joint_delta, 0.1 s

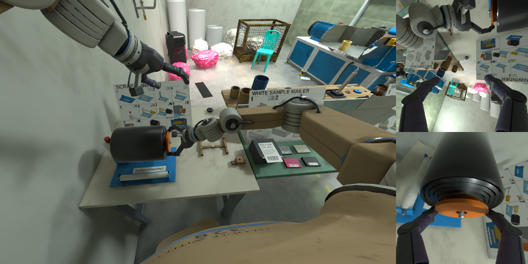R joints 69 33 -92 100 -22 -23 137, 491 -43 146, 50 62 -61, 86 -25 45, 90, tips 0 -55 146, 0 52 147. L joints 115 0 -81 71 -66 5 49, 488 -90 422, 39 -54 -75, 56 78 -27, 88, tips 0 53 146, 0 -52 146. Torso joints 554. Base. Head -21 47. Camera 94 -30 623, 63 -24 -74, -36 -93 0

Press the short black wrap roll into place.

R500482503487497496502485t500532497i500455492 L500501500501500500500501t500500500i500500500 B500500500 E500500
